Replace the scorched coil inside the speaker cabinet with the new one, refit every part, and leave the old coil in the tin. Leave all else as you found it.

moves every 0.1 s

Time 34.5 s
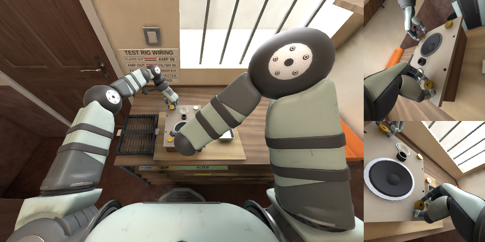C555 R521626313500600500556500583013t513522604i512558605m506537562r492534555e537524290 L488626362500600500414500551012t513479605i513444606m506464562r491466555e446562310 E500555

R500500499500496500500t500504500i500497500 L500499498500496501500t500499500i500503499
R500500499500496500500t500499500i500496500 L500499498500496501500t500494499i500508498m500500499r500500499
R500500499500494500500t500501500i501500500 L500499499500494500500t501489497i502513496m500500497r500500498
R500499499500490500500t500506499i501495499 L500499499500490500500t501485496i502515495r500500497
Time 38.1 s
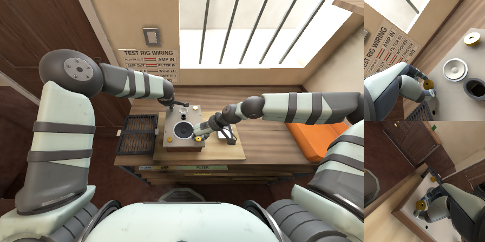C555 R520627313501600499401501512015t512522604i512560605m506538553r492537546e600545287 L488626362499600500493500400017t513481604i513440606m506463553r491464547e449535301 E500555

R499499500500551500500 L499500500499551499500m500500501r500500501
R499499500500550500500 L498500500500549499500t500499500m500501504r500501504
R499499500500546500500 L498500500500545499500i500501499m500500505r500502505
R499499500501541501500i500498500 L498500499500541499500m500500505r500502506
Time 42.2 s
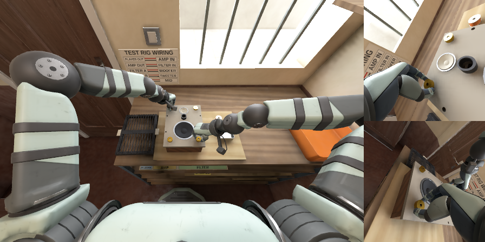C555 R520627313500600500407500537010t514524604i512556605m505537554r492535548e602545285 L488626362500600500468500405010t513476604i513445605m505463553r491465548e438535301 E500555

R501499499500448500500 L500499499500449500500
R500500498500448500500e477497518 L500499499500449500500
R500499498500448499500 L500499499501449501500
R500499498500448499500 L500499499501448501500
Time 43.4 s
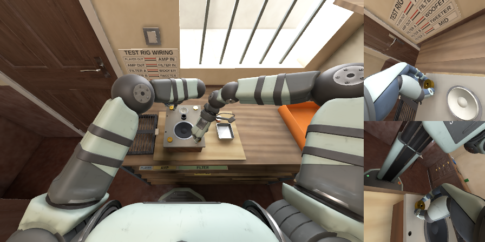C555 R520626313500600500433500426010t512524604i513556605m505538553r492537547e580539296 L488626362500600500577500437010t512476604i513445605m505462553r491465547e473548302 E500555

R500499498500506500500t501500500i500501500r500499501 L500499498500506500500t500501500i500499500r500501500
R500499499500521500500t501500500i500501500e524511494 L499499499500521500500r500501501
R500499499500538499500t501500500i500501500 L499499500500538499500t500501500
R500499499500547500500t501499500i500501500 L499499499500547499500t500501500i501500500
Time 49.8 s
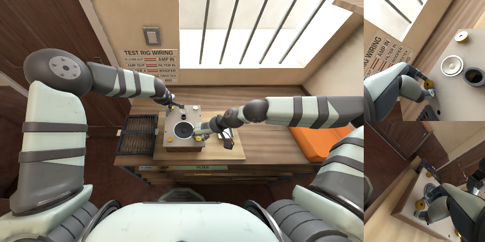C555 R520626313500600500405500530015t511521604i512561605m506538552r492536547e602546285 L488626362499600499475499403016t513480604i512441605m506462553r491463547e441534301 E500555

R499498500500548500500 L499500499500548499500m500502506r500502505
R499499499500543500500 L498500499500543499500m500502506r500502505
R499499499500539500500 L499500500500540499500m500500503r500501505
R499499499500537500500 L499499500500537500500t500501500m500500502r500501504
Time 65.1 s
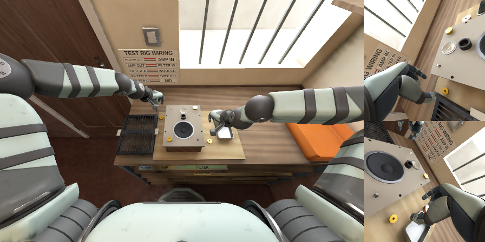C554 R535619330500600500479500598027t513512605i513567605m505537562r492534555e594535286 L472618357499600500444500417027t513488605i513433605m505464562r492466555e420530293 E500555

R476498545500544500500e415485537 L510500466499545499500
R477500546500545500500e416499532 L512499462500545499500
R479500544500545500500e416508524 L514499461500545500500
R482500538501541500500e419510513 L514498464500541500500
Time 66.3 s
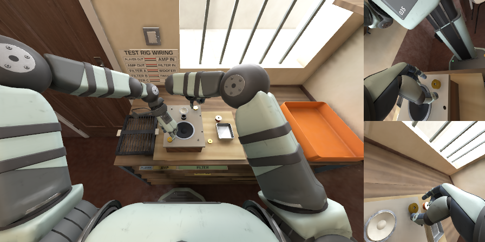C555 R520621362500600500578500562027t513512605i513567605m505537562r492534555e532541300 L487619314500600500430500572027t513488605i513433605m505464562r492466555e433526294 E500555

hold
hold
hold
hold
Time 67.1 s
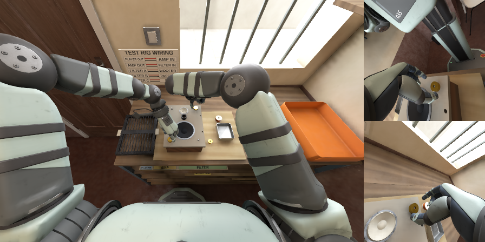C555 R521621362500600500578500562027t513512605i513567605m505537562r492534555e533541300 L488620313500600500433500575027t513488605i513433605m505464562r492466555e436526294 E500555

hold
hold
hold
R500505498t500502500i500499500 L500505498t500498500i500501500
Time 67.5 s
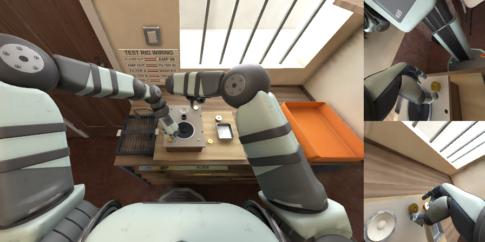C555 R521621362500600500578500562027t513512605i513567605m505537562r492534555e533541300 L488620314500600500433500575027t513488605i513434605m505464562r492466555e436526294 E500555

R500511497t500505500i500495500 L500512498t500495500i500505500
R500513497t500508500i500492500 L501514499t500492500i500508500
R501511498t500510500i500490500 L501512499t500490500i500510500
R501508498t500511500i500489500 L500508498t499489499i500510500
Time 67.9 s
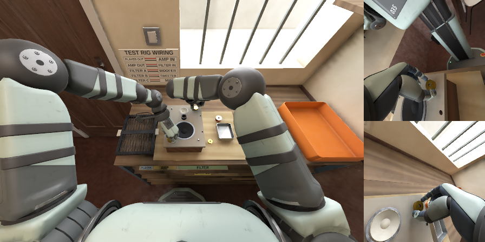C555 R520626362500600500578500563014t513521605i513558606m505537562r492534555e532543301 L488626313500600500433500575013t513479605i513442605m505464562r492466555e437529296 E500555

R501503499t500505499i500495499 L500504498t500495499i501504499
R500500499500497500500t500510497i501490497m500500498r500500498 L501501499500497500500t500491497i501508497m500500498r500500498
R500500498500494500500t501516494i502485494m500500497 L501501499500494500500t501485495i502514495m500500497
R501500499500492500500i502484495r500500497 L501500499500492500500t502484495r500500498
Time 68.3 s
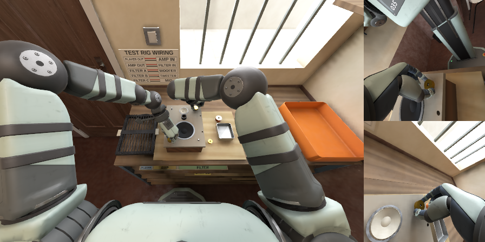C555 R520627362500600500574500567010t513524604i513555605m505537560r492534553e533543301 L488626313500600500429500571010t512477604i513445604m505463560r492466554e436530297 E500555

R501500499500490501500t501516495i502483494m500500497 L501500498500490500500i502514496m500500497r500500498
R501499499500481501500i503484495r500500498 L501500498500481500500r500500498
R501499499501470500500m500500497r500500498 L501500499500470501500m500500497r500500498e473502494
R501499499501460500500r500500498 L500500499500460501500i502513496r500500498
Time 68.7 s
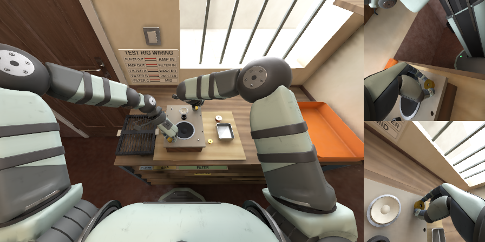C555 R520627362500600500548500588010t513523604i513555605m505537557r492534551e541538301 L488626313500600500410500543010t512477604i513446604m505463557r492466551e429530295 E500555

R501499499500453500500 L500500499501453500500
R501499499500450500500m500500498r500500498 L500500499501449500500m500500498r500500498
R501499499500449500500 L501500499500449501500
R501499499500449500500 L501500499500449501500t504485496m500500498r500499498
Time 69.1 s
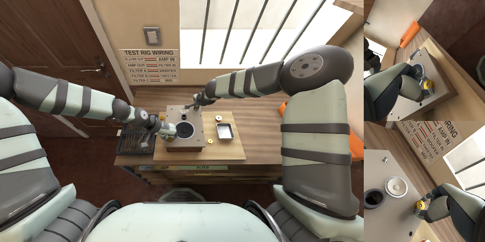C555 R520627362501600500477500597010t513524604i513555605m505537555r492534549e560532298 L488626314500600499404499471010t511477604i513445605m506463555r492466549e420528289 E500555

R502499499500449501500m500501498r500501499e539511500 L501500499501450500500
R502499499500453501500 L501499499501454500500
R502499499500457500500 L501499498501458500500m500499499r500499499
R501499499500460500500 L502499498501461500500
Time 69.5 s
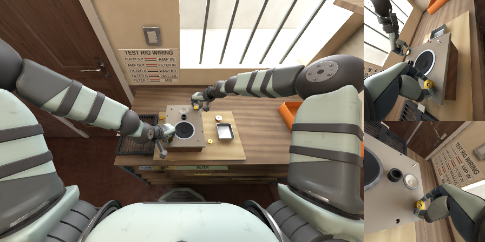C555 R520627362500600500421500562010t514524604i513555605m505538553r492535548e571536298 L487626313500600500442500418010t512476604i513445605m506463553r492464548e433520287 E500555

R501500499500461500500i502483494r499501499 L502498498500462500500
R502499498500462500500 L503498499500462501500
R501499498500460499500 L503499499500460501500e567498485
R501500498500457499500 L502499498501457501500e546509496
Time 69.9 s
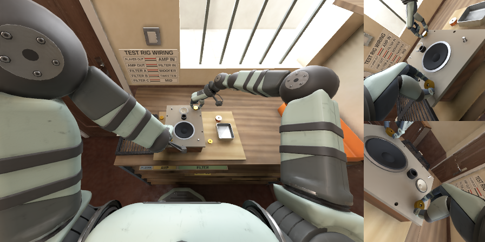C555 R520627362500600500400500508010t514524604i512556605m505538553r491536547e569544303 L487627313500600499496499400010t512476604i513445605m506462553r492464547e462514281 E500555

R501500499500455499500 L502499498501454500500e528517509
R501500498500453499500 L502499498500451500500e519521516
R501500498500460499500 L502499498500459500500
R502500498500479500500 L502499498500478501500e509509506
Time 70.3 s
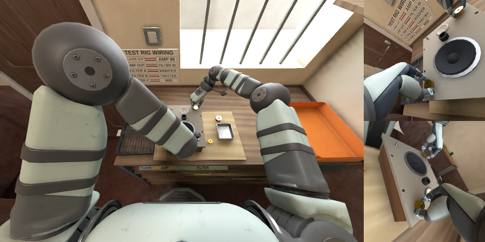C555 R520627362500600500413500450010t514525604i512556605m505538553r491536547e561559308 L487627313500600500554500416010t512476604i513445605m506462553r492464547e472521284 E500555

R502499497500494500500
Rt500513496r500501500
R501500498 Lt505486495i502515495
R501500498499502499500t500507498i501490497 Lt503492498i501508498
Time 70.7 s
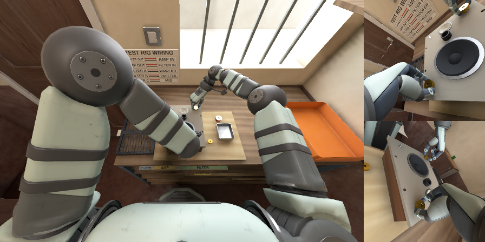C555 R520627362499600501414500448010t513525604i512556605m505538553r491537547e560561309 L487627313500600500555500417010t513476604i513444605m506462553r492464547e473522285 E500555

R500499497499503499500t500501500i500499500r500499500 L501499499500502500500t500499500i500501500
R500499497500512500500t500499500i500501500 L501499499500512500500t499501500i500499500
R500499498500529500500 L501499499500529500500
R500499498500542500500t501500500 L500499499499541500500t500501500
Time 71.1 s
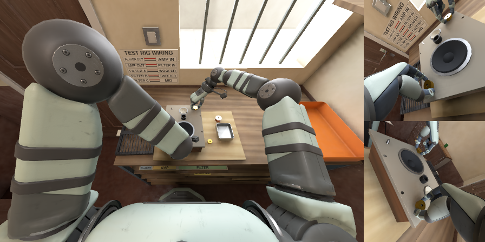C555 R520627361500600500403500474013t513523604i512559606m505538553r491536547e562555307 L487626313500600500530500405012t512478604i513442605m506462553r492464547e469520285 E500555

R499499499500547500500t500499500i500500499 L499500498499546500500i500499500
R499499500500546500500t500498500e519472486 L498500499500545500500t500501500e436505517
R499499500500542500500 L498501500500541500500
R499499500500538500500 L498501500500538500500t500501500m500500501r500500501
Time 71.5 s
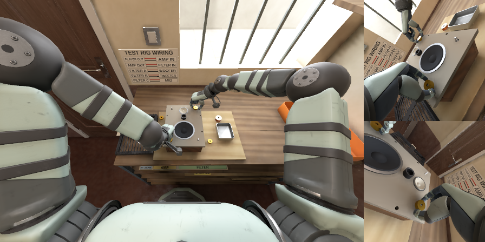C555 R520627362500600500408500538014t513522604i512560605m505538553r491535547e571541301 L488626313500600499468499405014t512479604i513441605m506462553r492464547e445521291 E500555

R500499500500537500500i500500501 L499500499500537500500t500501500i500501500
R499499499500536500500 L499500498500537500500
R499498499500537500500 L499500499500539500500
R499499499500541500500i500499500m500500501r500500501 L499500499500543500500m500501501r500501501
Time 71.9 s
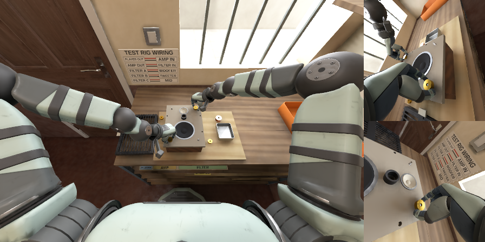C555 R520627362500600499441501581015t513522604i512560606m505538553r491535547e570535298 L488626313500600500423499436014t512479604i513442605m505462554r492464548e417532291 E500555

R500499499500547500500t500499500m500499504r500499504 L500500499500547500500
R500499499500550500500m500498506e465496503 L500500499500551499500m500500502r500501501e485518502
R500499500501550500500t500498501m500499506r501499505 L500499499500552499500r500500501
R500500500501551500500r501499504 L501499499500551499500m500500501
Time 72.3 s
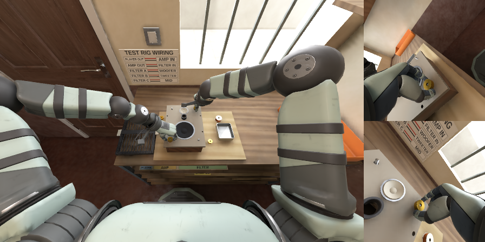C555 R521627362500600500509500600015t512520604i512559606m506536559r492534552e557532299 L488626314500600500400500505014t512479604i513442605m505463556r492465550e410539291 E500555

R500500500500551500500m500501503r500500504 L501499499500551500500
R501500499500551500500m500500502r500500502 L501499498500551500500
R502500498500551500500m500500502 L502499498499550500500
R501500497500536501500r500500501 L502499498499536500500
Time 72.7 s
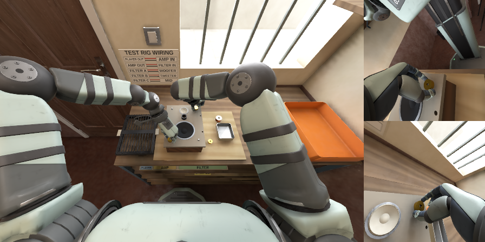C555 R520627362500600500574500568016t512519605i512559606m506536562r492534555e536541301 L488626314500600500429500570014t512479604i513442605m506463556r492465550e425536298 E500555

R500500498500516500500 L502499498500516500500
R501499498 Li500499500m500500502r500501502
R500499498500500500500 Lt500501500r500501504
R501499498
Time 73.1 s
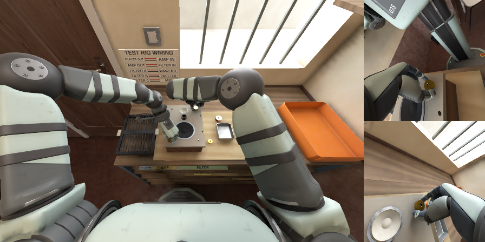C555 R520627362500600500578500562016t512519605i512559606m506536562r492534556e532544301 L488626313500600500434500575015t512480604i513441605m506463558r492466553e430535299 E500555

Lm500500502
R501499500500499500500t500504500i500496500 L501499499500499500500t501498500i500502500m500500505r500500502
R501499500500498500500t500506500i501494500 L500500499500498500500t500495500i500505500
R501499499500497500500t500506500i501493500 L499500499500497500500
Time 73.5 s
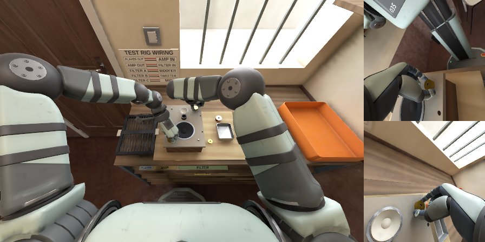C555 R520627362500600500577500564012t513522605i513556606m506536562r492534556e532543301 L488626313500600500432500574012t512478604i513443605m506463562r492466555e429535298 E500555

R501500498500496500500t500503499i500497499 L500500498500496500500t500501500i500505500
R501500498500496500500t501508497i501492497m500500499r500500499 L501499498500496500500t501497499i501505499
R501500499500494500500t501514496i502487496m500500497r500500497 L501499499500494500500t502491498i501509497m500500498r500500498e492505500
R501499499500489500500t500515495i502485495 L500500499500489500500t503484496i502513496m500500497
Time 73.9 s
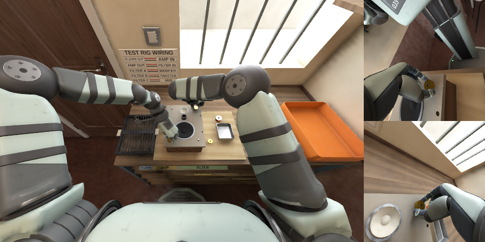C555 R520627362500600500571500570010t513523604i513555605m506536560r492534554e534542301 L488626313500600500426500568011t512478604i513445605m506463561r492466554e426536298 E500555

R500499499501478500500t500515496i502486496m500500497 L500500499500479501500i502513496r500500498
R500499499501468500500m500500497r500500498 L500500499500468501500i502513496m500500497r500500498
R501499498500459501500r500500498 L500500499500458501500r500500498
R501499499500452500500m500500497r500500498 L500500499501452500500m500500497r500500498
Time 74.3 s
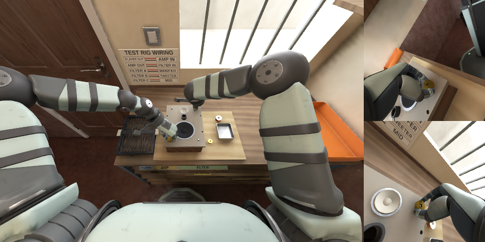C555 R520627362500600500528500596010t513523604i512555605m506537557r492534551e546535300 L488626313500600500403500522010t512477604i513445605m506463558r492466552e415538294 E500555

R501499499500450500500e551492497 L500500499501450500500e475504487
R501499499500450500500t501514496m500500497r500500498 L499500499500449501500i502514496m500500497r500500498
R502499499500449500500 L499500499500449501500
R502498499501450500500 L500499499501451501500
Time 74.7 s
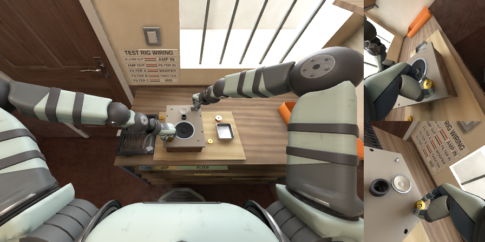C555 R520627362501600500456501590010t514524604i512555605m506537554r492534549e565533298 L487626314500600500413500451010t513476604i513444605m506463555r492466549e409537290 E500555

R501499499500455500500m500501499r500501498 L500499499501455501500m500500498r500499498
R501499499500460500500 L500499499501460500500e547477508
R501499499500461500500 L500499499501461500500
R501499499500462500500 L501499499500462500500
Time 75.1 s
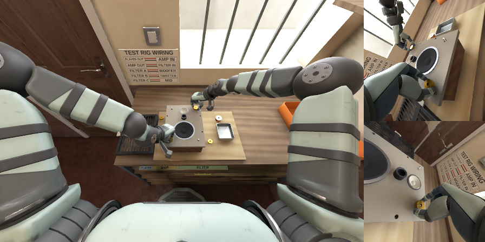C555 R520627362500600500413500549010t514524604i512556605m506537553r492535548e571538299 L487626313500600500455500411010t513477604i513445605m506463553r492465548e429527292 E500555

R501499499500462500500t499513496r500501499 L501498499500462500500m500499499r500499499
R501499498500459500500 L501498499500459500500
R501499498500456499500 L501498499501455500500
R500500498500453499500 L501498499501452500500
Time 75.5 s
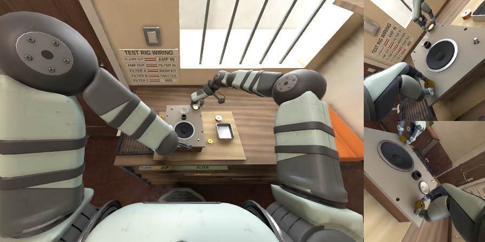C555 R520627362500600500401500489010t513524604i512556606m506538553r492536547e567547304 L487626314499600500515500401011t513477604i513445605m506462552r492464547e460519287 E500555

R500500498500451499500 L501498498501450499500e541508494
R500499498500463499500 L501498498500462499500
R500499498500483500500 L500499498500481499500
R500499497500496500500
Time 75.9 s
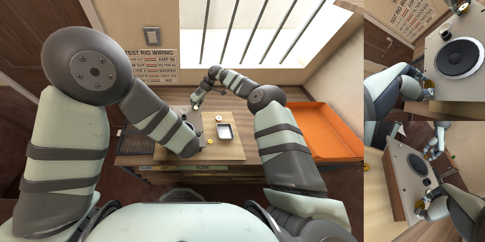C555 R520627362499600500414500449010t513524604i512556606m506538553r492536547e559561309 L487627313500600500556500417011t512477604i513445605m506462552r492464547e472522285 E500555

hold
L500499499500500500500
hold
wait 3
L500499499
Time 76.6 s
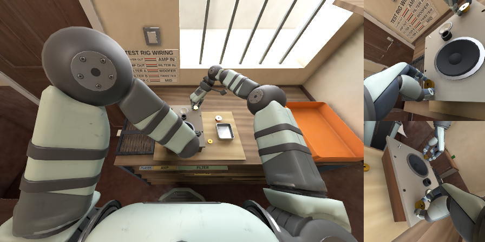C555 R520627362500600500414500449010t512524604i512556606m506538553r492536547e559561309 L487627313500600500556500417011t512477604i513445606m506462552r492464547e472522285 E500555

Ri503484495
hold
hold
R501499498500501500500t501508498i501490497 L500499499500502500500t501491498i501509497
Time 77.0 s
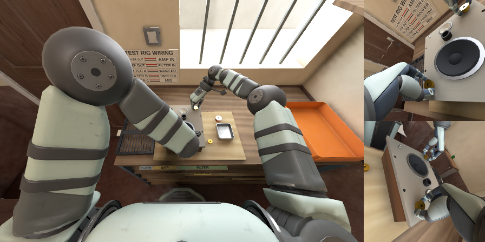C555 R520627362500600500414500449010t512524604i513556606m506538553r492536547e559561309 L487627314500600500555500417011t512477604i513445605m506462552r492464547e472522285 E500555

R501499498500506500500t500502500i500498500 L501499499500506500500t500498500i500502500
R500499499500522500500t500499500i500501500 L501498499500521500500t500501500i500499500
R500498499500537500500 L500499499499537500500
R500498498500545500500t501499500i500501500 L499499498499545500500t500501500i500499500
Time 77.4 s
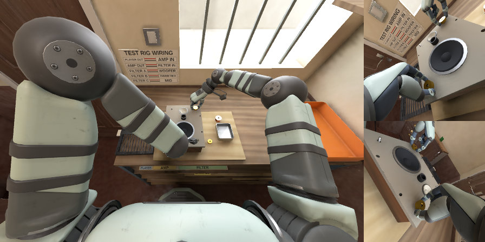C555 R520627362500600500401500485013t511523604i513559606m506538553r492536547e564553307 L487627314500600499520499402013t512479605i512443606m506462552r492464547e466520286 E500555

R500498499500547500500t501499500 L498500498500547500500e441502516
R499499500500543500500t501497500i500501500 L498500499500543500500t500502500i500498500
R499499500500539500500i500501499 L498501500500539500500i501498500
R499499500501536500500t500498500 L499501499500537500500i501498500
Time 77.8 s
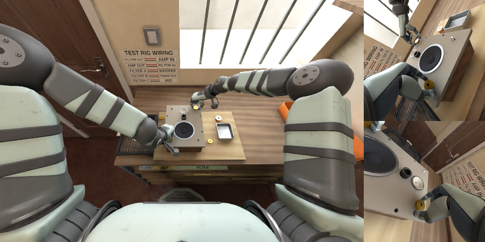C555 R520627362500600499411500546016t512521604i513560605m506538553r492536547e569539301 L487627314500600500460500408016t512480605i513441606m506462552r492464547e440523292 E500555

R499499499501536500500m500500501r500500501e501487493 L499500498500537500500i500499500m500501504r500501504
R499499499500537500500i500499500m500499504r500499504 L499499498500538500500m500501505r500502505
R500499499500540500500m500500505r500498505 L499500499500540500500m500500505r500502505
R499499499500544500500m500500505r500498506 L500500499500545500500m499500505r500501504e462527495
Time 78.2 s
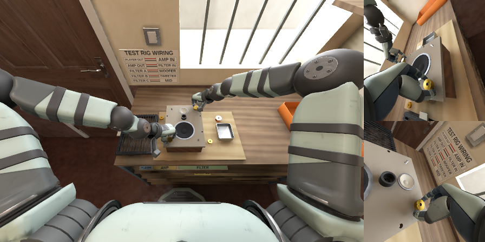C555 R520627362500600499450501586016t512520604i513560605m506537557r492534551e568534298 L487627313499600500417499444016t512480605i513440606m506463558r492466552e414534291 E500555

R499499499500548500500m499500505 L500500499500550499500m499500505r500500503
R500499500500551500500r500500503 L500499500500552499500m500501503r500500503
R500499500500551500500m500500503r500500502 L500499499500551500500m500500502
R500500499500550500500 L501500498500551500500
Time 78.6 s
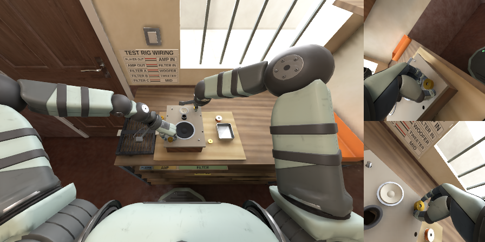C555 R520627362500600500520500598015t512520604i513559605m505537562r492534555e552532298 L488626314500600500401500515016t512481605i513440606m505464562r492466555e411539292 E500555

R501500499500551500500m500500501 L502499498500552500500
R501500499500552500500 L502499498499552500500
R501500498500544500500 L502499498499543500500
R501500497500524500500 L501499498500523500500
